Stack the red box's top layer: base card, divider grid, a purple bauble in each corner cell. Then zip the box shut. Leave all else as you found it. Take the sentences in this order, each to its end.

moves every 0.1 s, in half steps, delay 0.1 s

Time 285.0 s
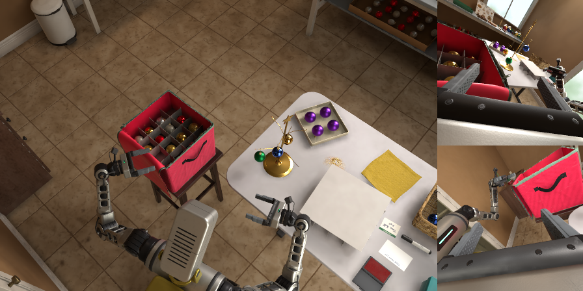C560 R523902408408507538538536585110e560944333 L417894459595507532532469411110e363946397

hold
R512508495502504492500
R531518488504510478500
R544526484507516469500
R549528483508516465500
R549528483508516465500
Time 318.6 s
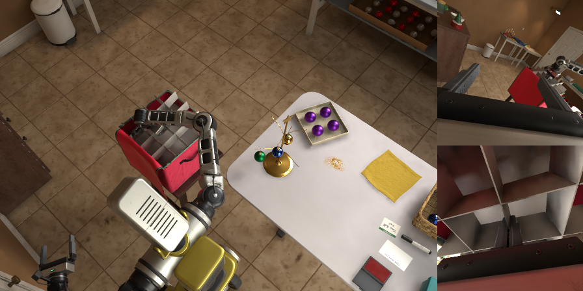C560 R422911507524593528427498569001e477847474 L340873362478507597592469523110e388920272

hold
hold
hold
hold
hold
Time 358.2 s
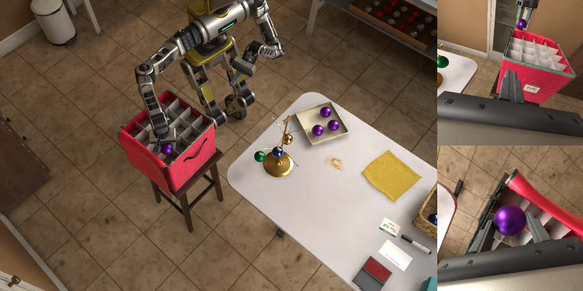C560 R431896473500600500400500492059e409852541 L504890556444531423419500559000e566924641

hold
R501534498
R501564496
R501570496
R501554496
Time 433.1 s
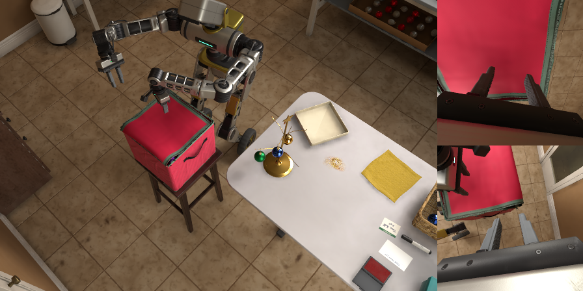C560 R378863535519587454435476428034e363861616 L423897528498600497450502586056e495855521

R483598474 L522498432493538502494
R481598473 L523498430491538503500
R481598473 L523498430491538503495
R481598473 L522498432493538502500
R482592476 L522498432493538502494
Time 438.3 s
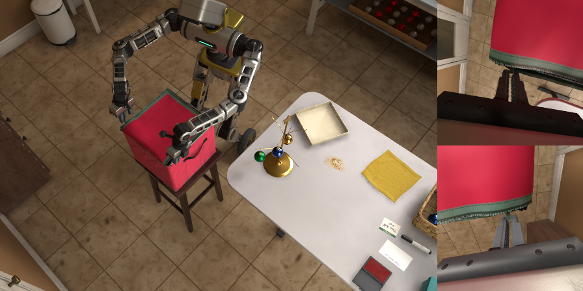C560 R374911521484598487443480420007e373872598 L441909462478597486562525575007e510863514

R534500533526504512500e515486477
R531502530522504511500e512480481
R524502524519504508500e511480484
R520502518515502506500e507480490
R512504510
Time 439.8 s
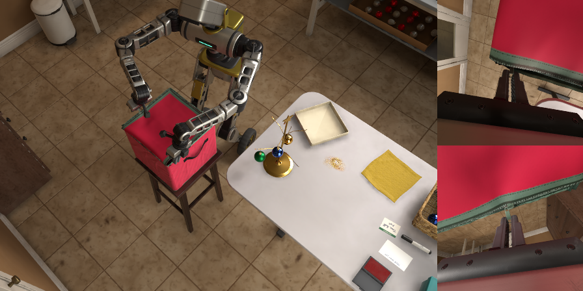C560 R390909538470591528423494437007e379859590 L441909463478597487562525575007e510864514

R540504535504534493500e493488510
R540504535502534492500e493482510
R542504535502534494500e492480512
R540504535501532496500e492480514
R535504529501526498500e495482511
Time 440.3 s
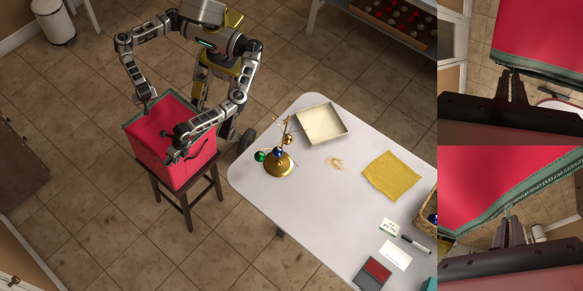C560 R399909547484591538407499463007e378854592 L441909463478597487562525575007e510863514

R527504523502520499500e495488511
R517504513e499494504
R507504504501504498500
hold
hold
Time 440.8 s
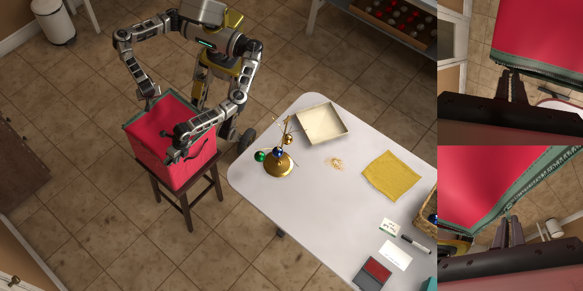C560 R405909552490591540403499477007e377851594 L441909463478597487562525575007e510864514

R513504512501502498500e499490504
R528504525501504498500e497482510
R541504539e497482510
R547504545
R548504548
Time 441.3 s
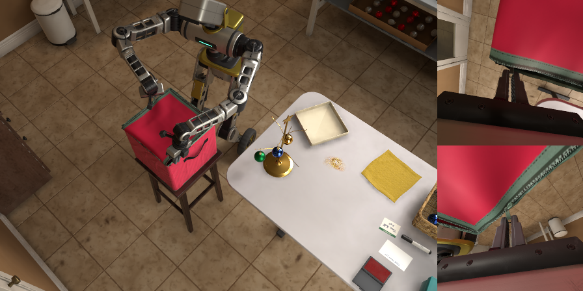C560 R409909557491591540402499479007e376848595 L441909463478597487562525575007e510863514

R548504548
R544504542
R537504536
R531504528
R525504522
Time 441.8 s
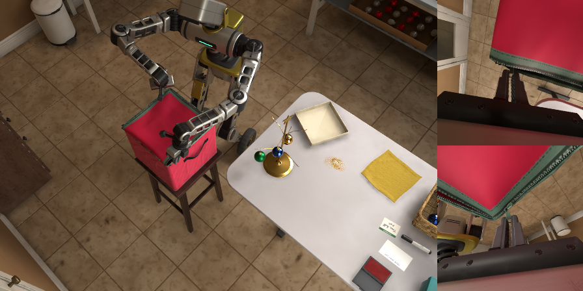C560 R420909569491591540402499479007e375846597 L441909463478597487562525575007e510863514

R520504516
R518504516 L502500501
R517504513 L515504513503504497500
R514504510 L527506529508506494500
R510504507 L536506542511504491500
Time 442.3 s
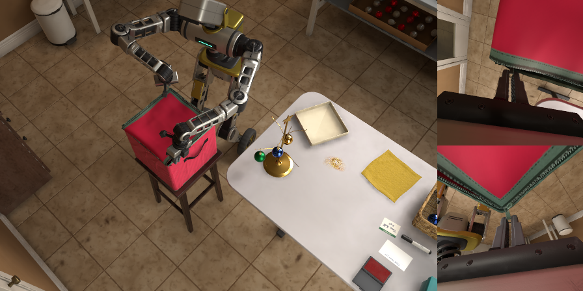C560 R424909573491591540402499479007e376846597 L442909463478597487563524574007e512864513

L537506544512502489500
L528506548511504491500
L515506546512506493500
L501506538
hold
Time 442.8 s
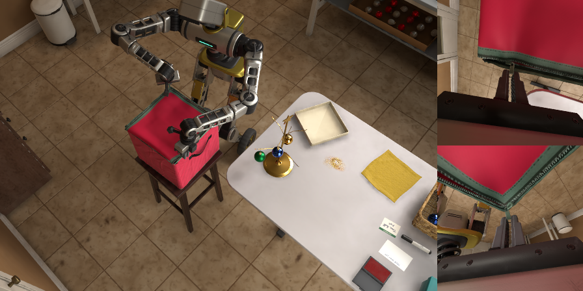C560 R425909576491590542402499479007e376846597 L452909470484598491564517575007e522864511

L486506521506506500500
hold
hold
L489506522503498505500
L496508526502494507500
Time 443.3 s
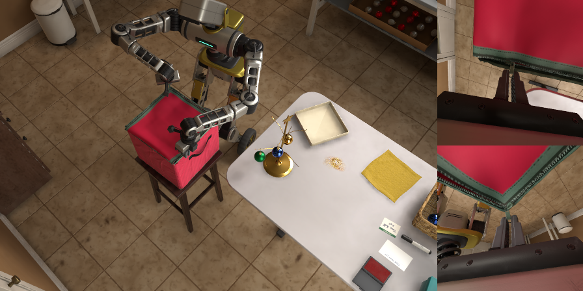C560 R425909576491590542402500479007e376846597 L452909471485599492564515575007e522864511

L501508532503496503500
L506506535508500500500
L510506538511500497500
L511506539511496497500
L513506541512488495500
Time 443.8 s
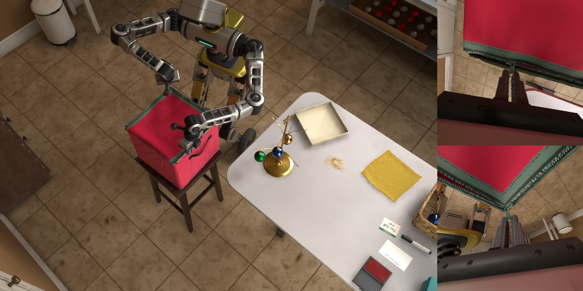C560 R425909576491590542402500479007e376846597 L456909475485598491559516579007e529865511

L515506542512482495500
L515506542513482498500
L513506539513482498500e517498499
L510504536511486499500e514498502
L505504531509490498500e510498501
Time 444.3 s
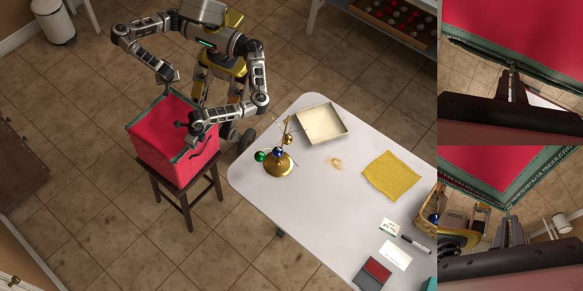C560 R425909576491590542402500479007e376846597 L462909483489599495546510588007e534864511

L500504523508494500500
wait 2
L492502514
hold
L494502515
L496504520506498500500
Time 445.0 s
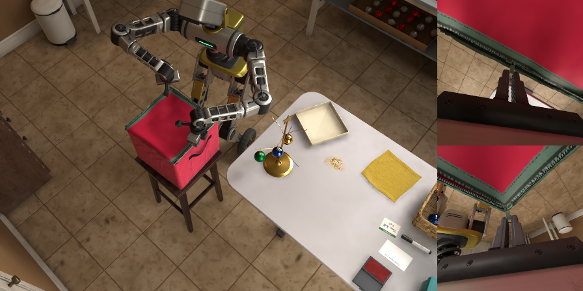C560 R425909576491590542402500479007e376846597 L464909485490599496540508591007e536864511

L502504528509494498500
L511504539511486497500
L517504547513478500500
L522502552513472500500
L525502555508470500500
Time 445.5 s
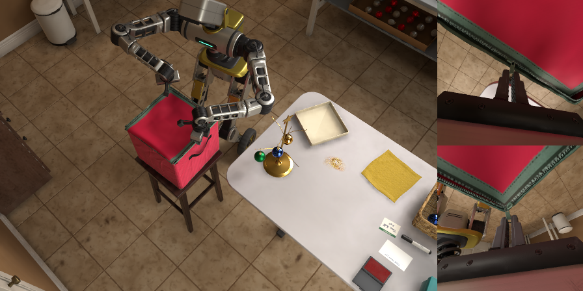C560 R425909576491590542402500479007e376846597 L467910489492600498529504595007e540864512

L520502558508472502500
L518502560507476504500
L519502543506484502500
L519500533
R504504501498498499500 L515500527
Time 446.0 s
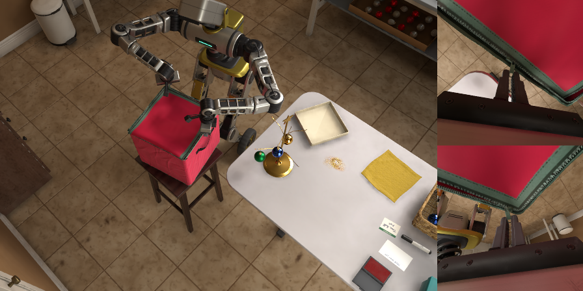C560 R426909575491591541402500479007e376846597 L474910500491600499506502600007e550865514

R506504508498496499500 L511502520
R511504512500506500500 L504502514502500501500
R516502511501520498500
R521502506502528499500e499496502
R522502502502530499500e502496499
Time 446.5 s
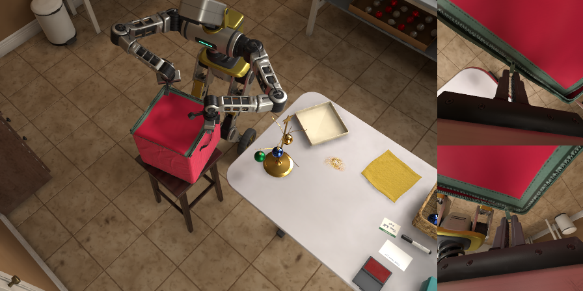C560 R427909576493591540401499485007e375846598 L477910504491600499505501600007e553865514

R521502498501530498500
R520502497501530498500 L499502504
R519502493501530498500
R517502491501530498500
R515502490501526498500
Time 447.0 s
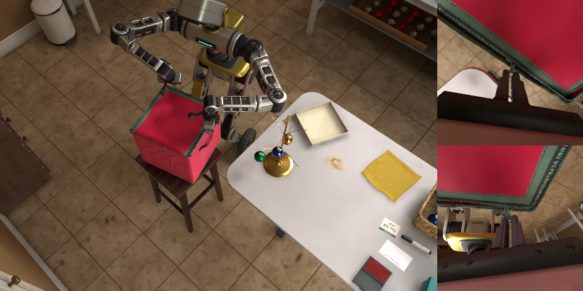C560 R432909575505591541401500512007e375845598 L477910504491600500505501600007e553865514

R513502491501518498500
R514502487499514498500
R515502486497514495500
R508502488
hold
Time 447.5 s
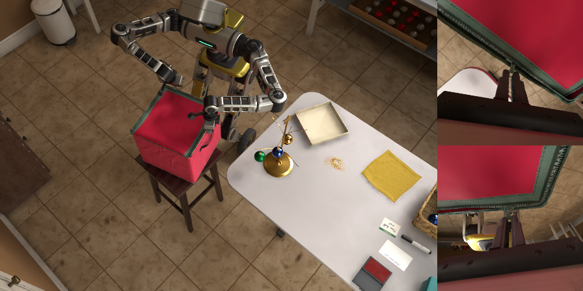C560 R436909573513591540404501529007e375846598 L477910504491600500505501600007e553865514

R498502491
hold
R498502491
R505502489
R514502487
R524502482
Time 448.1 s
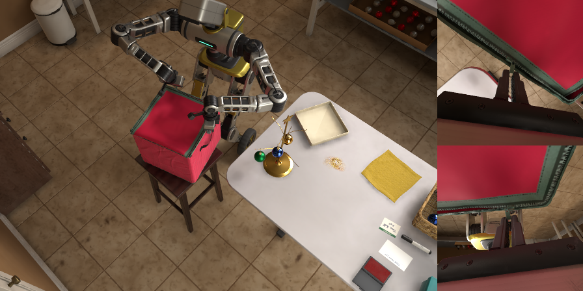C560 R438909572515591540405502530007e376846597 L477910504491600499505501600007e553865514

R529502479
R534502477
R539502474
R541500473
R541500473
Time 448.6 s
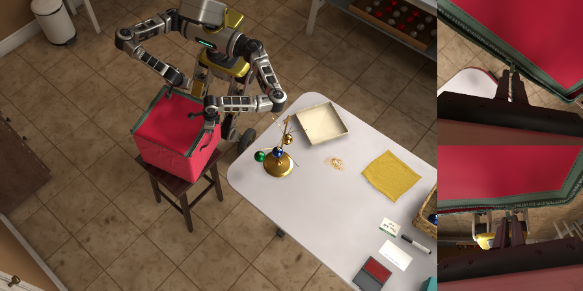C560 R447909568514591540405502530007e382846590 L477910504491600499505501600007e553865514

R541500473
R541500473
R537500473
R535500475
R527500479
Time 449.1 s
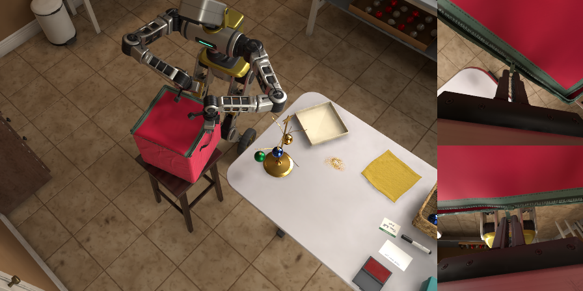C560 R457909563514590540405502530007e390847582 L477910504491600499505501600007e553865514

R520500483
R510500486
hold
hold
hold
R500500487498504499500 L494500498502504501500
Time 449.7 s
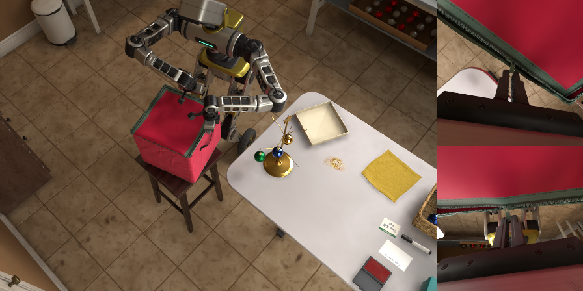C560 R461910561515591540405502530007e395847579 L477910504491600499505501600007e553865514

R499498481498506501500 L490500491502506501500
R499498477496508501500 L486500483502508501500
R501498475496508501500 L483500480502508501500
R502498473498508499500 L482500478502508501500
R502498473498510499500 L480500477502510501500
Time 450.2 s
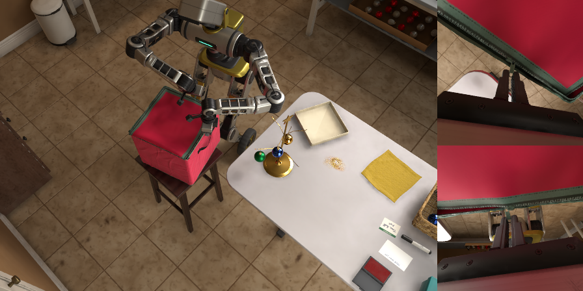C560 R462910557516591538407502536007e395847579 L475910500492600500511501599007e550865514

R502498473498510499500 L478500477500512500500
R502498473498510499500 L476500476500512500500
R502498471498510499500 L474500476501512502500
R502498471498512499500 L473500473501510502500
R500498473498512499500 L474500476499510502500
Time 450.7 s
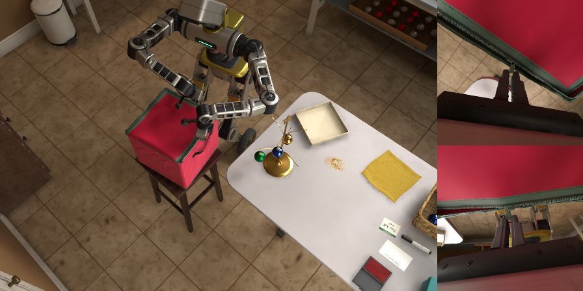C560 R462910551520591537410502544007e397848577 L470910493492600502520500598007e544865512

R499498475498510499500 L473500477500512500500
R499498475498510499500 L473500477500512500500
R500498477498510499500 L475500478499510502500
R500498479500508500500 L477500481499510502500
R499498481500508500500 L478500483499510502500
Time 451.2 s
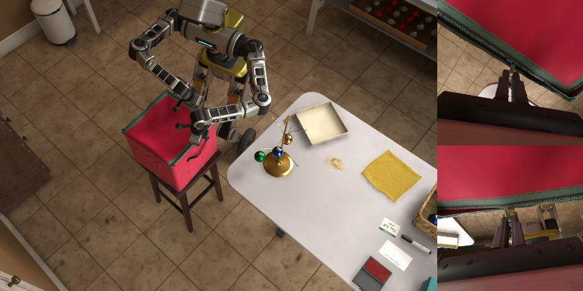C560 R462910545524591534415502553007e399849576 L464910486492600502529500596007e536865511

R499498483498508499500 L479500486499508502500
R498498487498506499500 L481500488500506500500
R498498491
hold
hold
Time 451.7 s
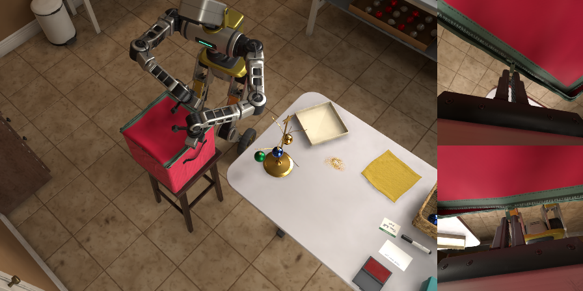C560 R462910541525591533418502557007e400849576 L461910483493600503534500594007e531864511

hold
R501500498 L498498506
R501502498 L503498511
L508498517
L509498519
L509498519
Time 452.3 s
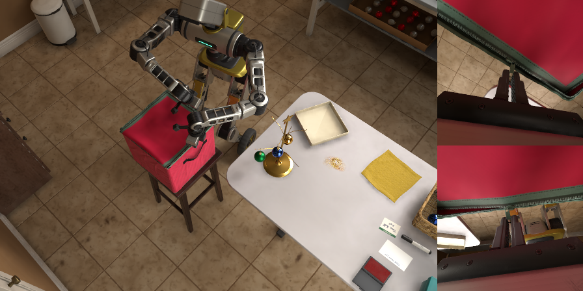C560 R462910541525591533418502557007e400849576 L463910485492600502534500594007e532865511

R498502499 L511498520
L511496520
L509496517
L505496512
hold
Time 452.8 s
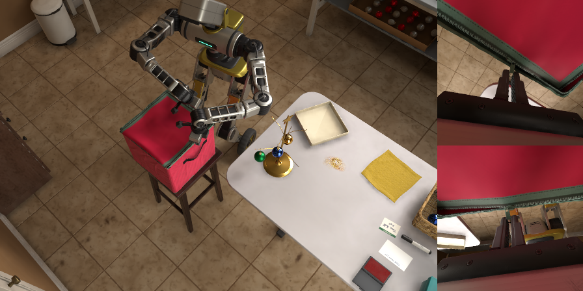C560 R462910541525591533418502557007e400849576 L466910488492600502534501594007e537865511

hold
hold
Re500500500 Le502486501
Le504472501
Le503460503
Re502496501 L497496503e503460503
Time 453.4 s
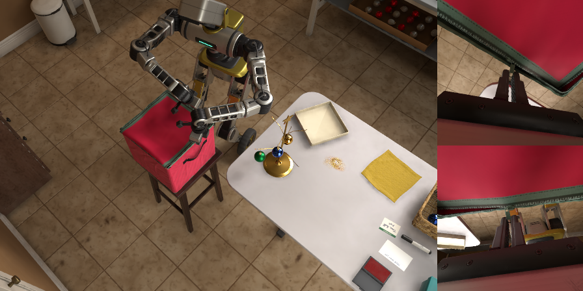C560 R462910541525591533418502557007e400849576 L466910489493600502534500594007e538862511

Le501462504
Le501462504
hold
hold
hold
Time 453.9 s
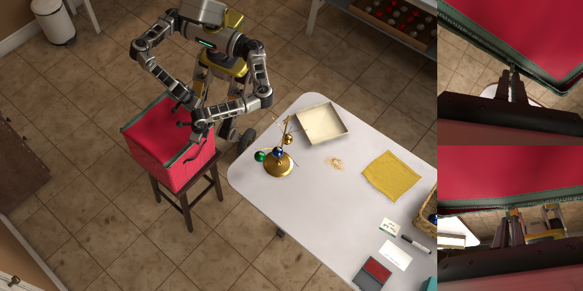C560 R462910541526591533418503557007e400848576 L466910489493600502533500594007e538854512

R501504496499512498500 L503498511500500500500
R502504492495524494500 L509498519499498498500
R502504492493530494500 L516498530498494493500
R502504494493530494500 L519498533498490493500
R500504494493530494500 L521500535500488494500
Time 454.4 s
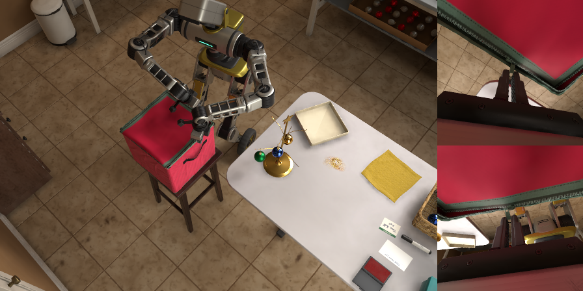C560 R463910540532591527426506567007e397848578 L468910491495600501531501595007e540853512

R500502494493530496500 L521500535500486494500
R500502494493530496500 L523500536500488492500
R500502494493528496500 L523500536500488494500
R497502495497518497500 L523500536501488496500e521490506
L523500536502490499500
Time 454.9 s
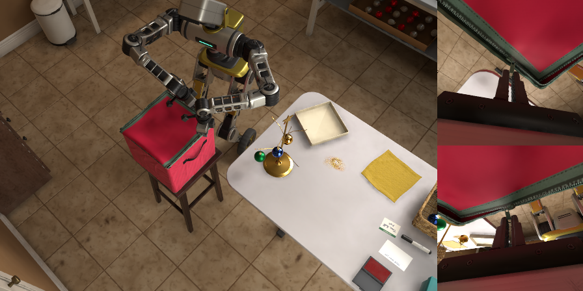C560 R464910539542590512446514583007e391847582 L474910500501600499519501598007e545852514

R496502499 L521502533502494501500
L522502532502496501500
L520502531
L519500528502498499500
L517500526502498499500
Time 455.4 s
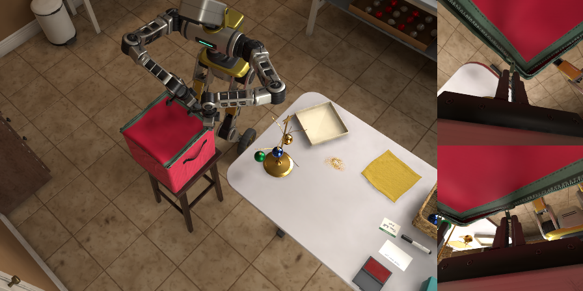C560 R465910539543590511449515585007e390847583 L481910508501600499513501599007e552851515

L515502525502498501500
L516502524502498501500
L513502520
L511500518
L510500515501500498500
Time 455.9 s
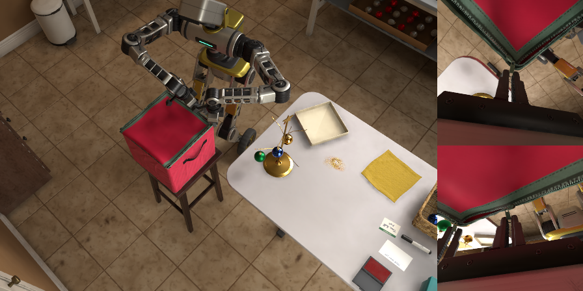C560 R465910539543590510449515585007e390847583 L485910513501600499510501599007e556851517

hold
hold
hold
L502502507502492501500
L503502511502486501500
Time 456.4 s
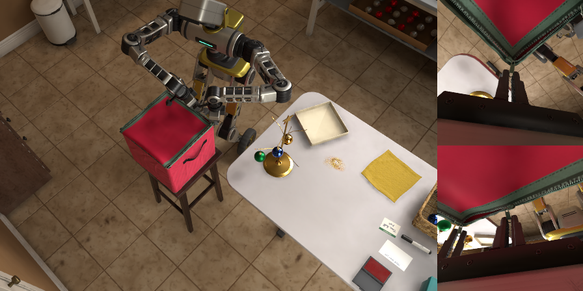C560 R465910539543590510449515585007e390847583 L486910515502600499510501599007e557851517

L504502516500478500500
L501502519501474498500
L501500519501472498500
L498500520502472499500e494490500
L496500520502472499500
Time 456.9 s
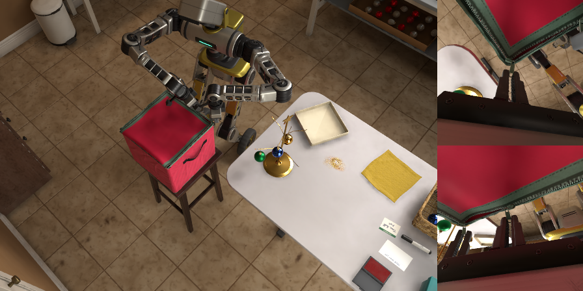C560 R464910539543590511449515585007e390847583 L486910519501600499490501599006e558851518

L494500519502472499500
L490500518502472499500
L489500517502472499500
L487500515502478499500
L487500515502484501500
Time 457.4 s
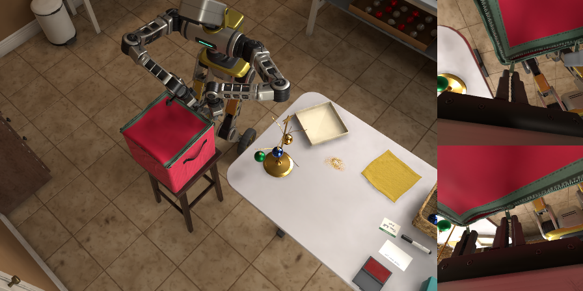C560 R464910539543590511449514585007e390847583 L484910522502600500463501593006e555849517

L485500516502488501500
L484500518502492501500
L486500511502496501500
hold
hold
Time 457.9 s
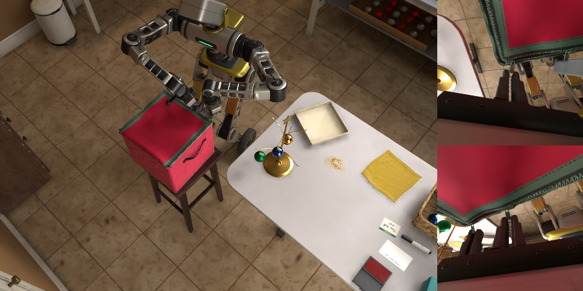C560 R464910539543590511449514585007e390847583 L482910525502600500453501588006e552849516

R499502498498500499511
hold
R496498501
R488480499
R478462498500500500496
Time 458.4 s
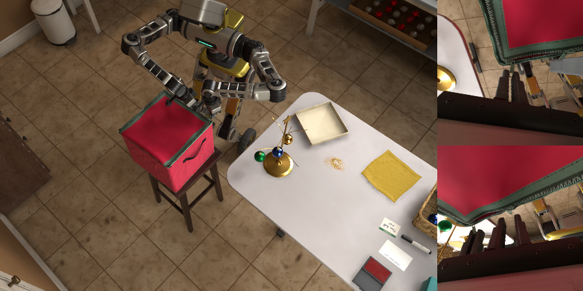C560 R464910539543590510449515585018e390847583 L482910525502600501453501588007e552849516

R462462510
R447474524
R435488531
R430496531
R422500537
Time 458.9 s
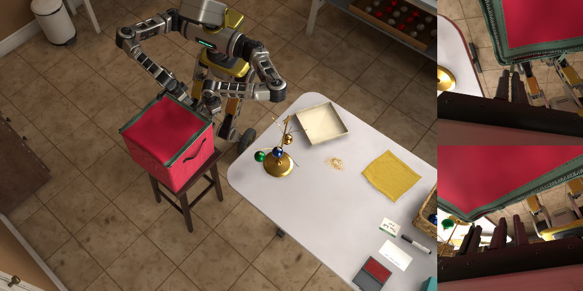C560 R453902542543590509449515585014e382844591 L482910525502600501453500588007e552849516

R414502543
R409502548
R409500548
R409500548
R409502546e470506574
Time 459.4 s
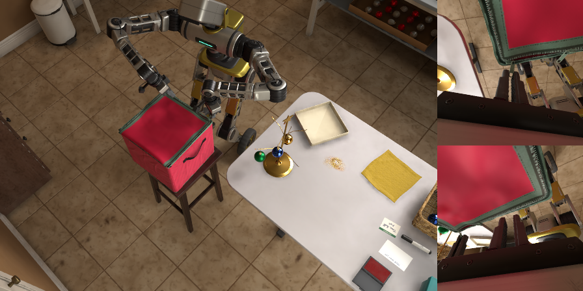C560 R430902554543590509449515585014e368846609 L482910525502600501453500588007e552849516

R412510545
R421518541
R448540528
R478556510 L495500503
R499554498 L489500507
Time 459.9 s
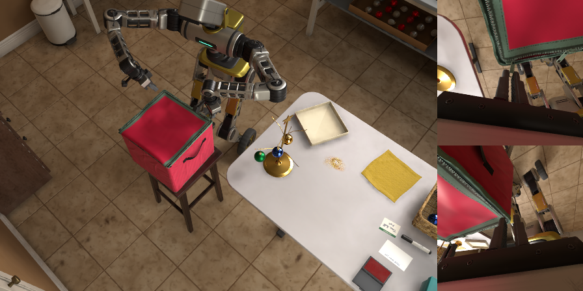C560 R410907564543590509449515585014e362851627 L481910525502600501453500588007e552849516

R509538492 L483500514
R508518494 L478500518
R503506497499500502500 L473500521
L470500524502502501500
L469500526
